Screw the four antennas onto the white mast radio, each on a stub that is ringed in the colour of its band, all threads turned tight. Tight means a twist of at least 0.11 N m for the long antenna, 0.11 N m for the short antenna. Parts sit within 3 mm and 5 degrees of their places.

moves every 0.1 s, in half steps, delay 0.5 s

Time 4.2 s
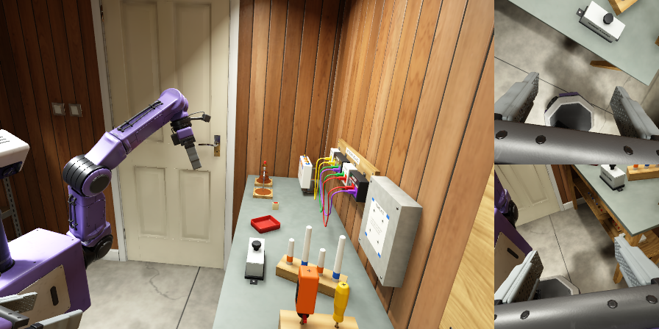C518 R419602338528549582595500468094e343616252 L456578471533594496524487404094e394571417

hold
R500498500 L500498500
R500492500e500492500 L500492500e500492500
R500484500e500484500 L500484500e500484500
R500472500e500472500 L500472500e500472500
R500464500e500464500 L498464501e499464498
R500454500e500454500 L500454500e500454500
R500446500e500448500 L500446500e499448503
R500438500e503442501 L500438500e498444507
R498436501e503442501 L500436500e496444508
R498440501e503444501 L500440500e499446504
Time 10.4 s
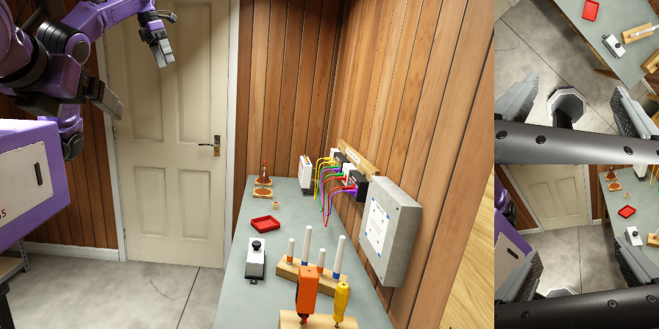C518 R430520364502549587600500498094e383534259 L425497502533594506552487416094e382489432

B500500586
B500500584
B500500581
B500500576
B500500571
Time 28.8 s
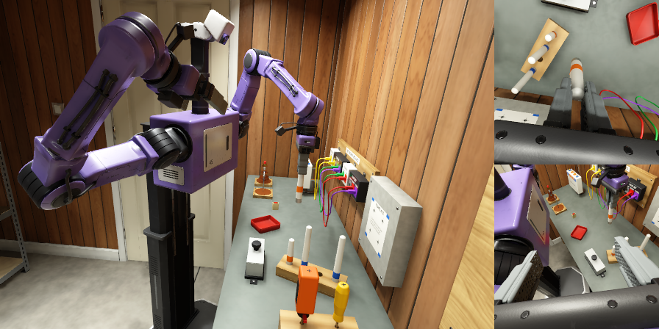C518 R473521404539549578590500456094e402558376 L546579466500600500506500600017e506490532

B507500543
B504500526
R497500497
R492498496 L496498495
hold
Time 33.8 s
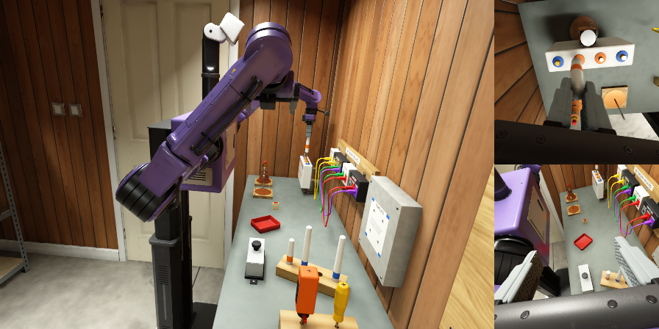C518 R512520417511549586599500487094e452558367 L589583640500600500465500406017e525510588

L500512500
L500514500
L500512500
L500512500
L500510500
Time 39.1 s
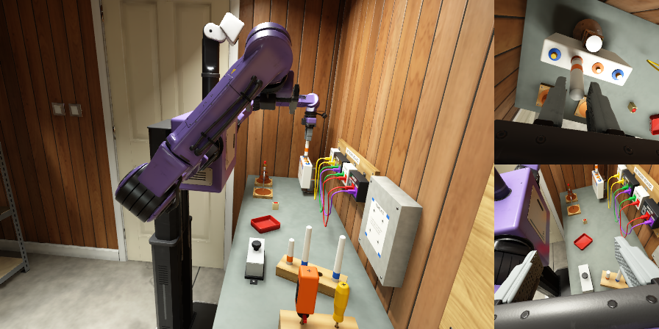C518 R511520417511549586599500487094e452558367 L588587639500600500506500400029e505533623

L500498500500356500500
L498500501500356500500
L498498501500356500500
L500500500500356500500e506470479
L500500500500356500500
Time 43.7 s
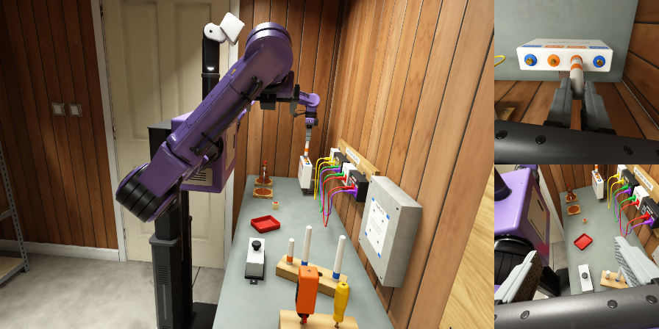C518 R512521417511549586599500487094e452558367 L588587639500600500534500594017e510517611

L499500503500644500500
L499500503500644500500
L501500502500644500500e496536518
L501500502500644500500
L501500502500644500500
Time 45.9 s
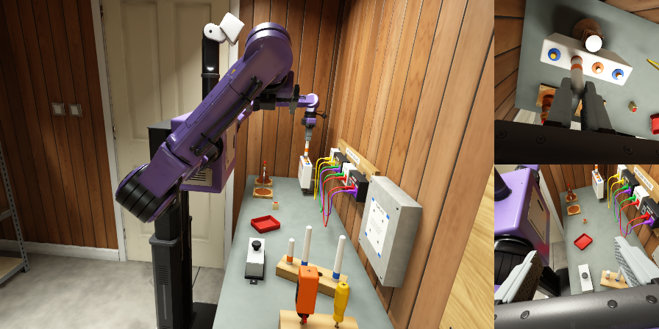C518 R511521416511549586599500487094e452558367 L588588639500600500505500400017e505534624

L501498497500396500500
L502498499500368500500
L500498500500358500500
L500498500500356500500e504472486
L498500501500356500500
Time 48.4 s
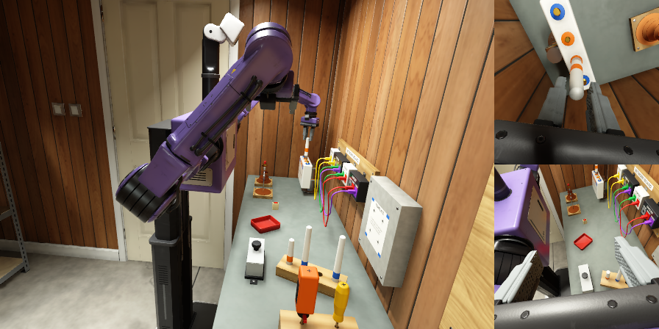C518 R512520417511549586599500487094e452558367 L588587639500600500413500549029e517511600

L500500500500488500500
L498500501500498500471
hold
L500498500
hold
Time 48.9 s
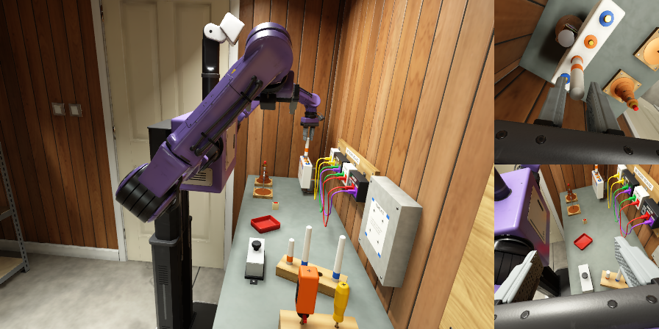C518 R512521417511549586599500487094e452558367 L588588639500600500405500468029e521510593

L500500500500518500500
L500500500500560500500
L500500500500604500500
L500500500500632500500
L500500500500642500500
L500500500500644500500
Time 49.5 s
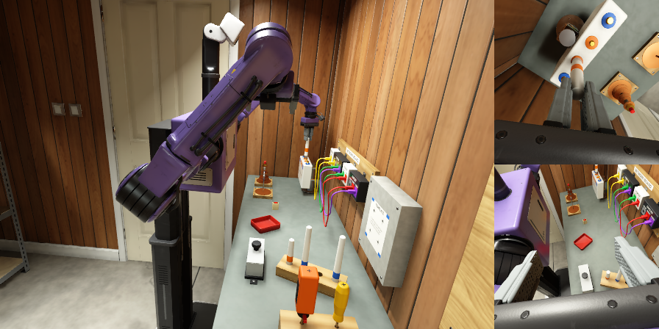C518 R512521417511549586599500487094e452558367 L588588639500600500407500463017e522510593

L500500500500644500500e471514546
L500500500500644500500
L498500501500644500500
L498500501500644500500
L498500501500644500500
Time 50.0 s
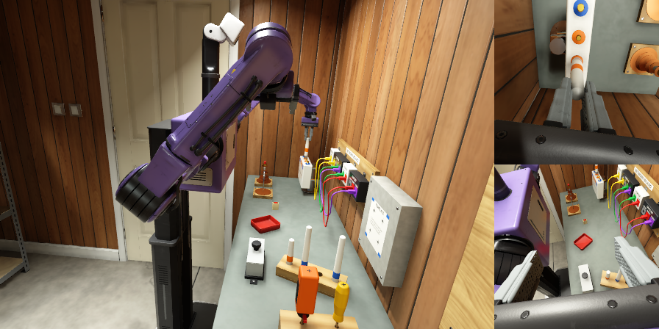C518 R512520417511549586599500487094e452558367 L588588639500600500405500530017e518510597

L500500500501644502500e480530541
L500500500501644502500
L498500501500644500500
L498500501500644500500
L498500501500644500500
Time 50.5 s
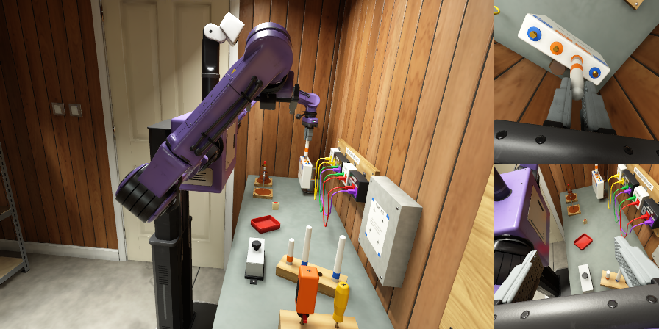C518 R512520417511549586599500487094e452558367 L588588639501600500478500598017e513513606

L500500500500644500500
L500500500500644500500e487540530
L500500500500644500500
L499500503498642501500
L501500502498642501500
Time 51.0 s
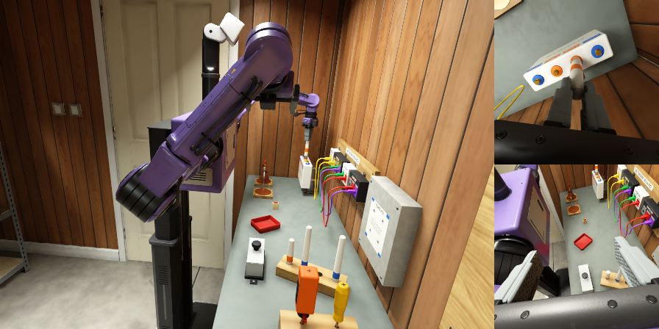C518 R512520417511549586599500487094e452558367 L588588639500600500574500568017e509519614

L501500502500644500500
L501500502500644500500
L501500502500644500500
L501500502500626500500
L501500502500584500500
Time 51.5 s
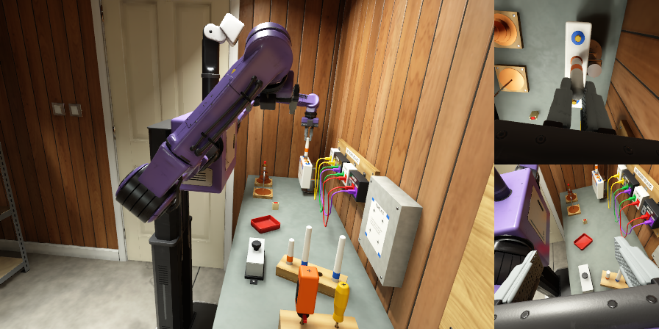C518 R511520417511549586599500487094e452558367 L588588639500600501595500470017e506527620

hold
hold
hold
hold
L500500500500500500512
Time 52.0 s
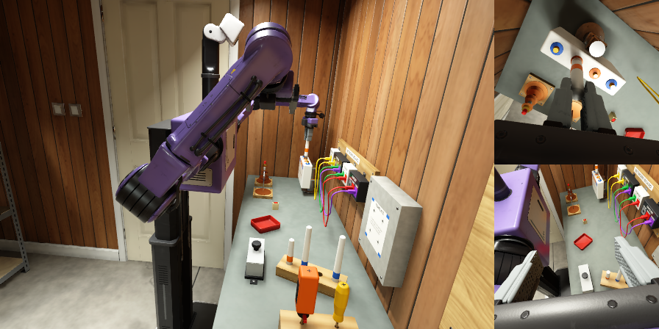C518 R511520417511549586599500487094e452558367 L588588639500600500524500403017e506533623

hold
L500500500
hold
L500498500500482500500
L500498500500438500500e497496499
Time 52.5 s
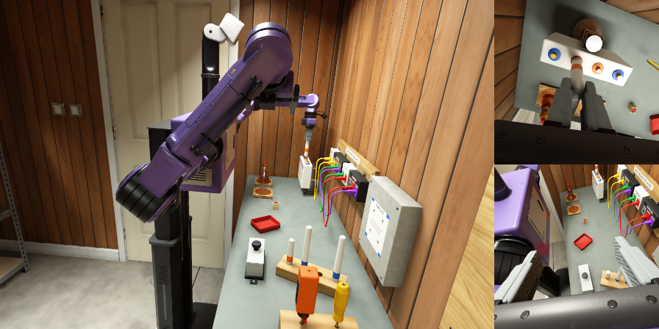C518 R511520417511549586599500487094e452558367 L588588639500600500506500400017e506533623

L500500500500396500500
L500502500500368500500
L500500500500358500500
L500498500500356500500
L499498498500356500500
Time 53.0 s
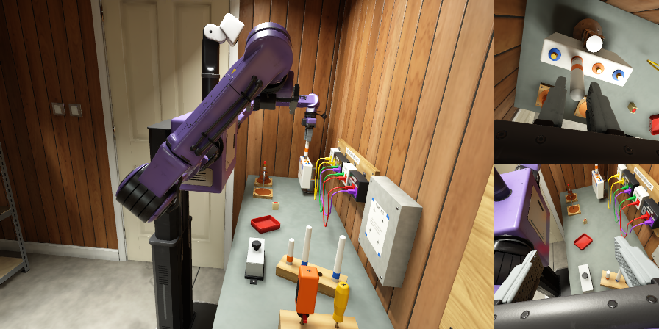C518 R512520417511549586599500487094e452558367 L588588639500600500507500400029e505533623

L499500498500356500500e504470482
L500500500500356500500
L500500500500356500500
L501498502500356500500
L500498500500356500500
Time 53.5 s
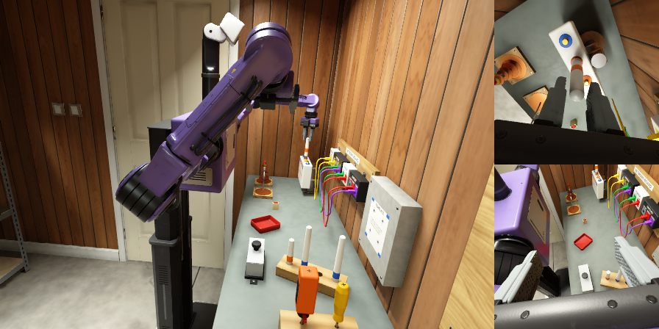C518 R512520417511549586599500487094e452558367 L588588639500600500581500442029e506529621

L500498500500356500500e513470470
L500500500500356500500
L500500500500356500500
L500500500500356500500
L500500500500356500500
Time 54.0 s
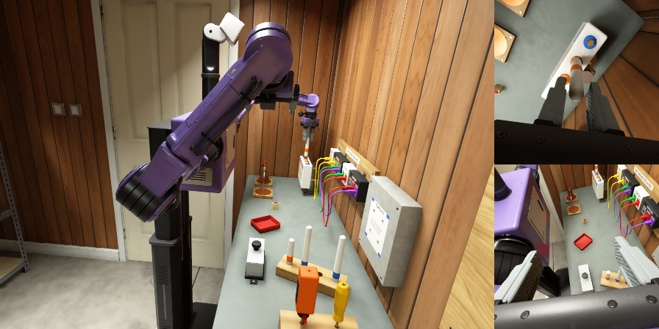C518 R511520417511549586599500487094e452558367 L588588639500600500591500541029e508522616

L500500500500356500500
L500498500500356500500e521482463
L498498501500356500500
L498500501498356501500
L498500501500358500500
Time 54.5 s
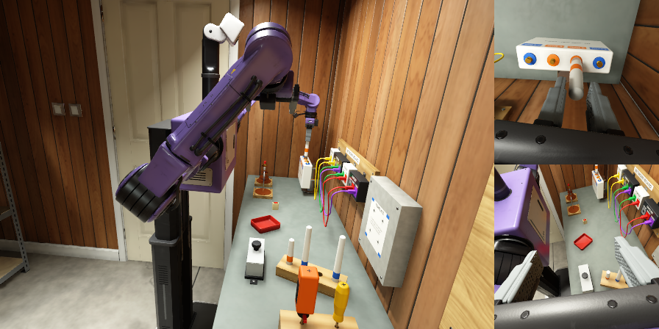C518 R511520417511549586599500487094e452558367 L588588639500600500510500600029e511515609

L500500500500358500500
L502498499500356500500
L500500500499374498500
L500500500499416498500
hold
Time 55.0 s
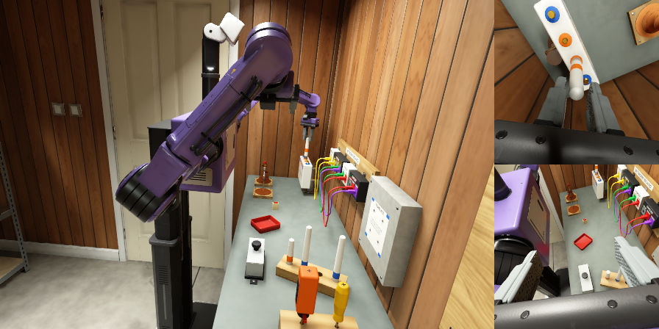C518 R512520417511549586599500487094e452558367 L588588639500600500425500566029e516511601

L500500500500488500500
L501500502500498500471
hold
L500500500
hold
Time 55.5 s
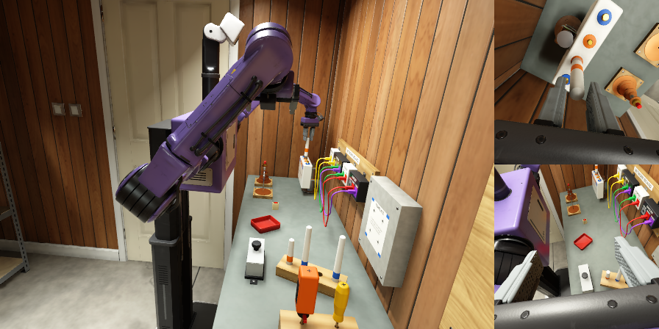C518 R512521417511549586599500487094e452558367 L588588639500600500404500473029e521510593

L500500500500518500500
L500500500500560500500
L500500500500604500500
L500500500500632500500
L500500500500642500500e471508544
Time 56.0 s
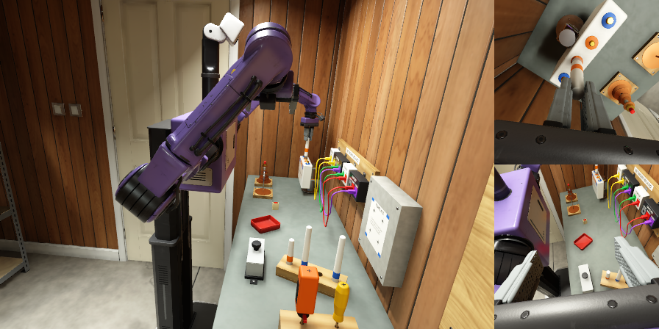C518 R511520417511549586599500487094e452558367 L588588639500600500407500463017e522510593

L500500500500644500500
L500500500500644500500
L500500500500644500500
L498500501500644500500
L498500501500644500500
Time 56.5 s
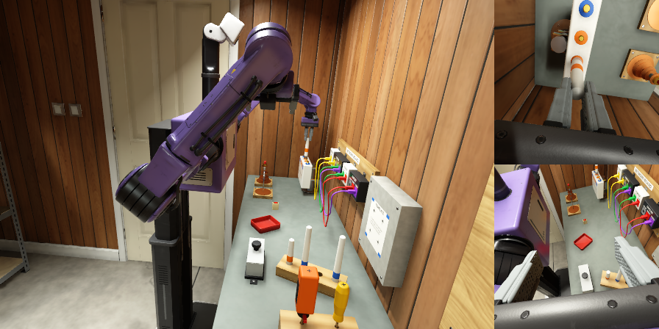C518 R511520417511549586599500487094e452558367 L588588639500600500400500509017e519510596

L498500501500644500500e477526544
L498500501501644502500
L498500501500644500500
L498500501500644500500
L500500500500644500500e483536537
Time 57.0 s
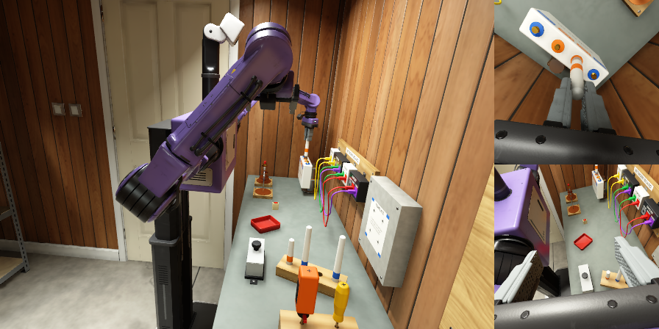C518 R512520417511549586599500487094e452558367 L588588639500600500458500591017e514513605

L500500500500644500500
L498500501500644500500
L498500501500642500500
L499500503500644500500
L501500502500644500500e493538523
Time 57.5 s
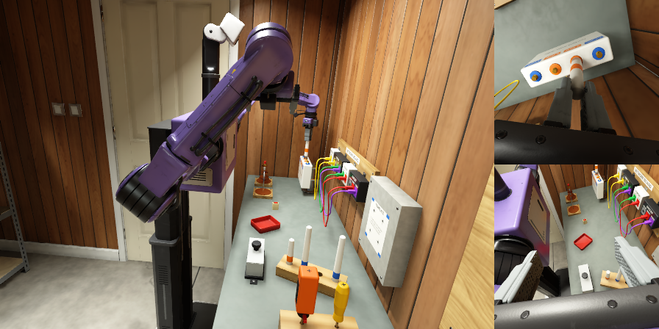C518 R512521417511549586599500487094e452558367 L588588639500600500566500575017e509518613

L501500502500644500500
L501500502500644500500
L501500502500644500500
L501500502500644500500
L501500502500626500500
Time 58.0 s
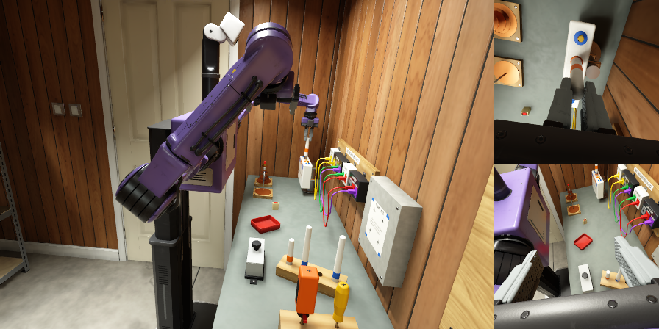C518 R512521417511549586599500487094e452558367 L588588639500600500600500491017e506525619

L501500502500584500500
hold
hold
hold
hold
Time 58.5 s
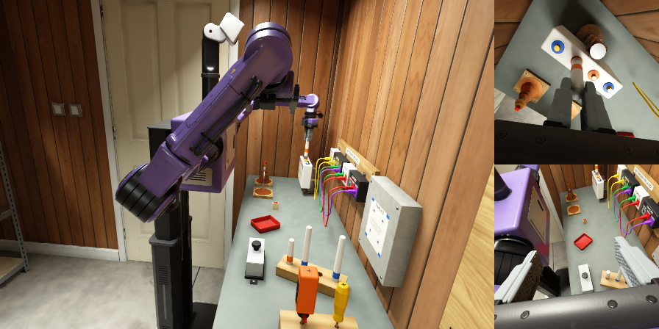C518 R511520417511549586599500487094e452558367 L588588639500600500542500409017e505532623

L500500500500498500512
hold
L500500500
L500500500500500500500
L499498498500484500500
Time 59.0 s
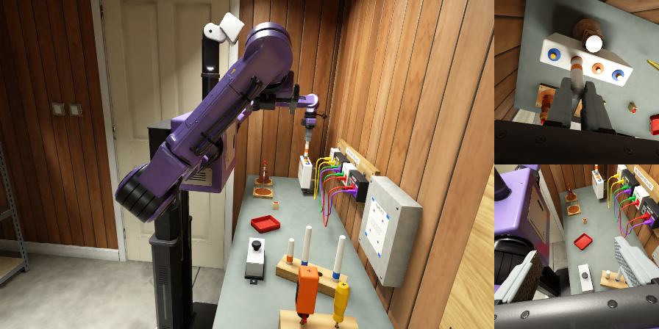C518 R511521416511549586599500487094e452558367 L588588639500600500506500400017e505534624

L499500498500440500500
L501500497500396500500e502486493
L500500500500368500500
L500500500500360500500
L500498500500358500500
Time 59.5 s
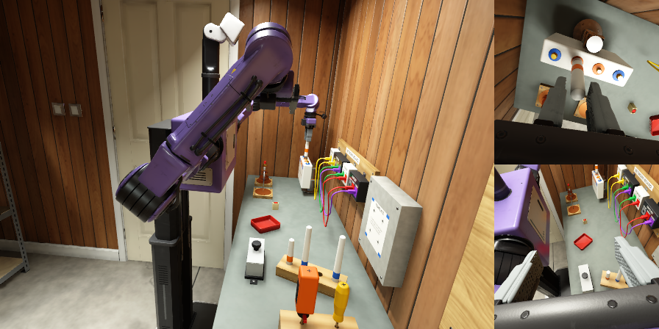C518 R512520417511549586599500487094e452558367 L588588640500600500506500400029e505534624

L500500500500358500500
L500498500500356500500e506470481
L500500500500356500500
L500500500500356500500
L500500500500358500500
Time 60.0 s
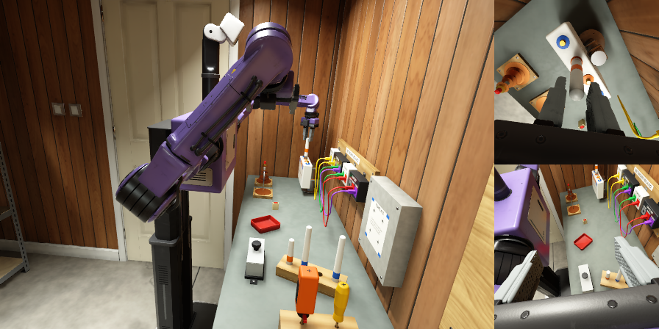C518 R512520417511549586599500487094e452558367 L588588639500600500574500433029e505531622

L500498500500358500500
L500498500500358500500e514470472
L500498500500358500500
L500500500498358501500
L499500503500358500500
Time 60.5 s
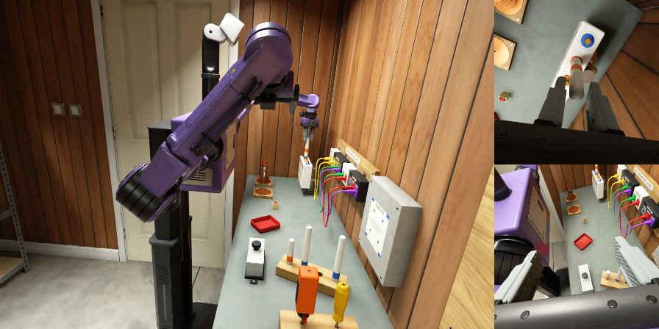C518 R511520417511549586599500487094e452558367 L588588639500600500595500530029e507524618

L499500503500356500500
L500500500500356500500
L499498498499356498500
L500498500500358500500e521484463
L500500500500358500500
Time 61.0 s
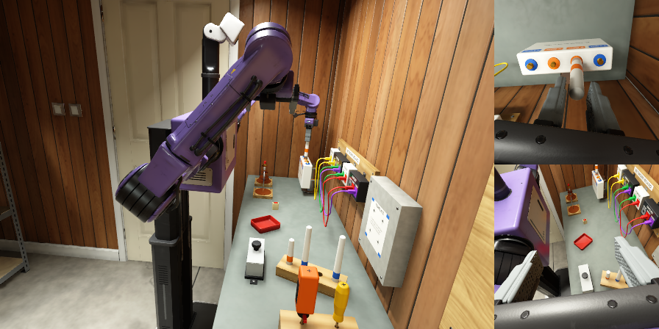C518 R511520417511549586599500487094e452558367 L588588639500600500533500595029e510517611

L501500502500358500500
L500500500500374500500
L500500500500418500500
L500500500500460500500
hold
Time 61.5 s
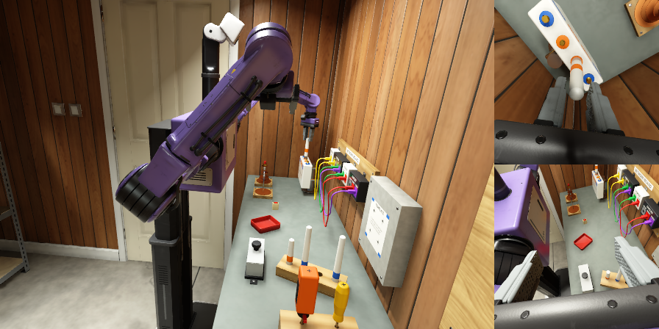C518 R512521417511549586599500487094e452558367 L588588639500600500435500576029e515512602

L500498500500498500471
hold
hold
hold
L500500500500516500500
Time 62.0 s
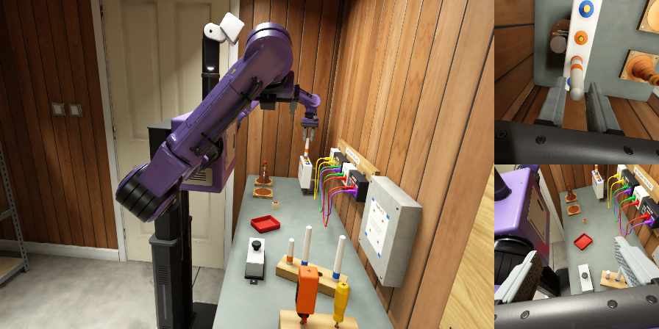C518 R512521417511549586599500487094e452558367 L588588639500600500400500509029e519510596

L500500500500556500500
L500500500500596500500
L500500500500622500500
L500500500500630500500e472512541
L498500501498630501500
L498500501498630501500
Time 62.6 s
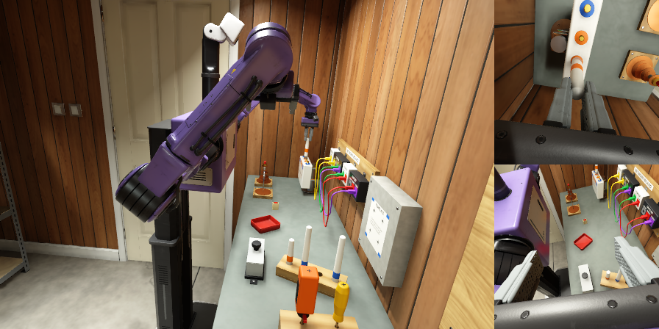C518 R512520417511549586599500487094e452558367 L588588639500600500400500509017e519510596

L498500501498632501500
L498500501500632500500
L498500501500632500500
L498500501500632500500e479528537
L498500501500632500500
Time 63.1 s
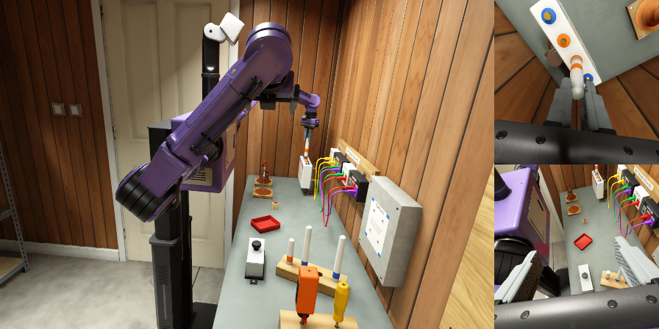C518 R512520417511549586599500487094e452558367 L588588639500600501437499578017e515512603

L498500501500632500500
L498500501500632500500
L498500501500632500500
L499500503500632500500e487536530
L499500503500632500500
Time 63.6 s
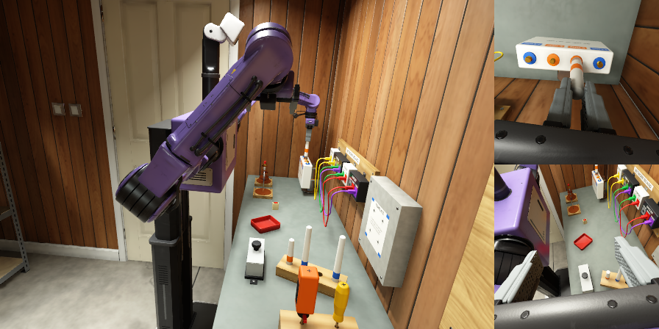C518 R512521417511549586599500487094e452558367 L588588639500600500528500596017e511516610

L499500503500632500500
L499500503500632500500
L501500502500632500500
L501500502500628500500
L501500502500622500500
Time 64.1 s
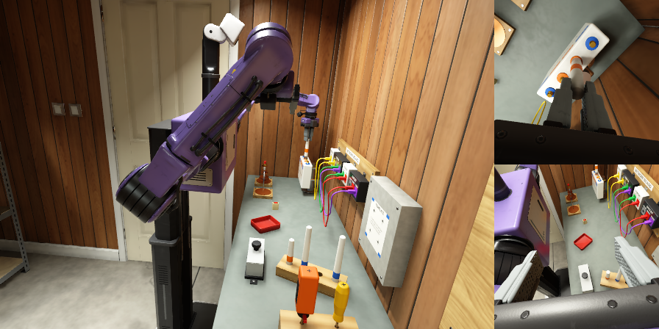C518 R512521417511549586599500487094e452558367 L588588639500600501595500532017e507523617

L501500502500610500500
L501500502500594500500e498524511
L501500502500580500500
L501500502500566500500
L500500500500554500500
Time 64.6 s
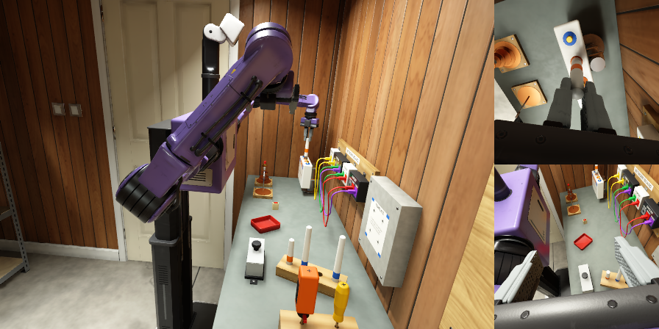C518 R511520417511549586599500487094e452558367 L588588639500600500581500441017e506529621

L498500501500542500500
L498500501500530500500
L498500501
hold
hold
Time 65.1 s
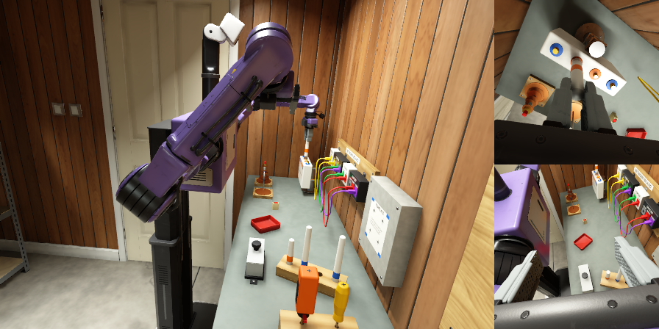C518 R512520417511549586599500487094e452558367 L588588639500600500531500405017e505534623

L498500501500502500523
hold
hold
hold
hold
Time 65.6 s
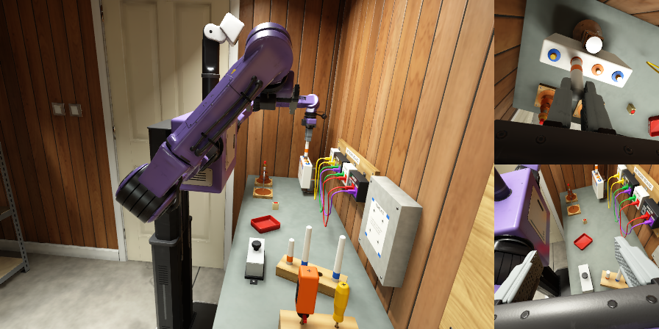C518 R512521417511549586599500487094e452558367 L588588639500600500507500400017e505534624

L500486500500494500500
L499468498500486500500
L499450473499468498500
L496444440498450494500
L493456394493438486500e455498517
L490474360488432477500e443540537
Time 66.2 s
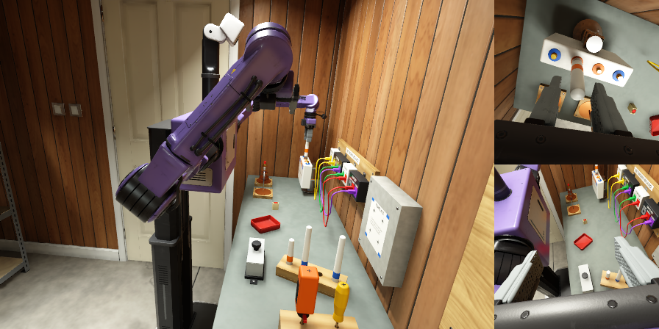C518 R512520417511549586599500487094e452558367 L588588639500600500506500400040e505535624

L490490334482432466500e442588547
L492494327477434457500e455612543
L495494326472438450500e463614534
L495490326467442448500
L494490327465448447500
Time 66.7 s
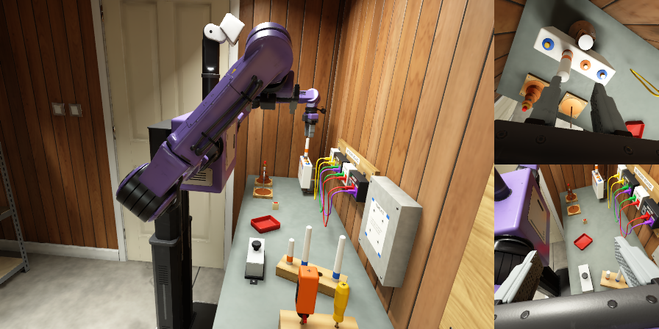C518 R512520417511549586599500487094e452558367 L587580631504600500530498405040e502531624

L493488325463456447500
L490490324464464449500
L488492324465472453500
L482496324469480460500
L476500324474486469500e566404465
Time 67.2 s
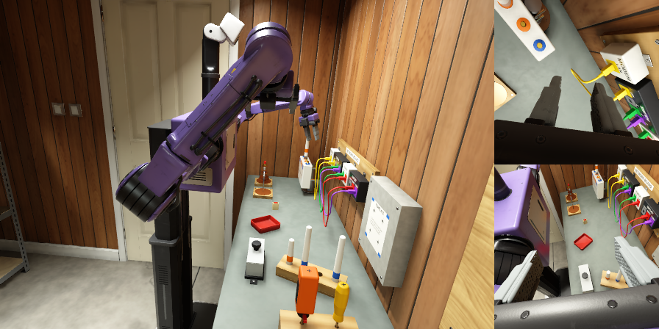C518 R512520417511549586599500487094e452558367 L586578596535593493565470430040e493550632

L468506325483492481500e589378440
L462514327
L454522328496500499500
L449526332499502504500
L442532336501502510500
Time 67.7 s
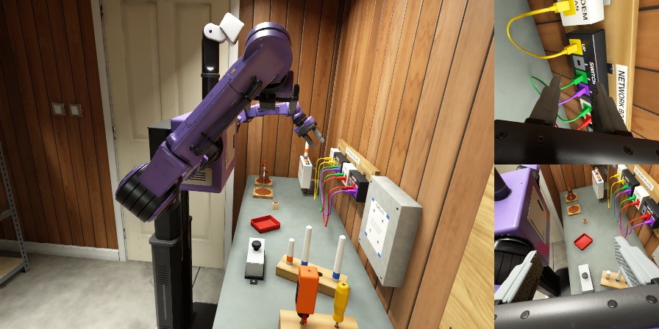C518 R511520417511549586599500487094e452558367 L584576560568572487563434460040e494549631

L438536337503502516500
L432540339503504520500e563436320
L430540338505504526500e554462323
L428542341506504530500e544486331
L427542341508504535500e537504335
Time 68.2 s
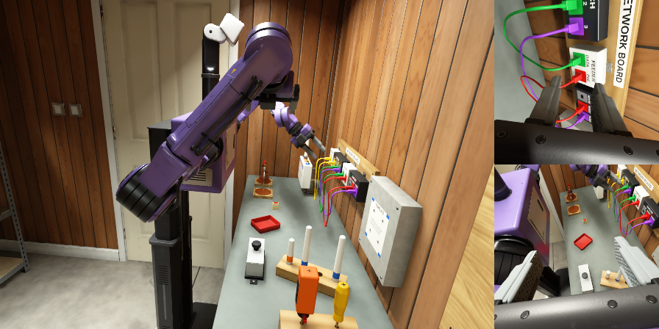C518 R512520417511549586599500487094e452558367 L576579525574566485560426468040e514521611

L424542340509506539500e530524342
L422542341511506545500e527542349
L420544341513508550500e523562352
L421546343512508555500e526588360
L429562366513510561500e527608376
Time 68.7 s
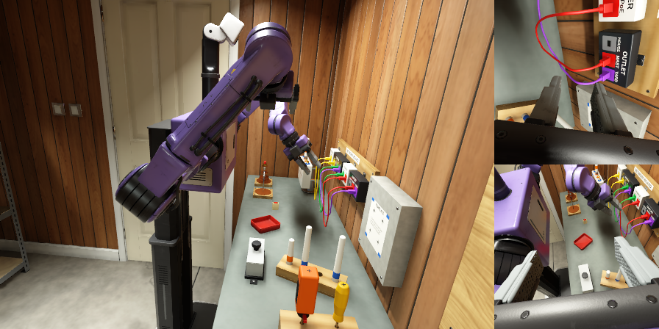C518 R511521417511549586599500487094e452558367 L563587492564576487569436466040e527507574

L439582396513512563500e526622398
L457586436511510556500e523610431
L472576467506508542500
L486548490502506525500
L493524498500504513500
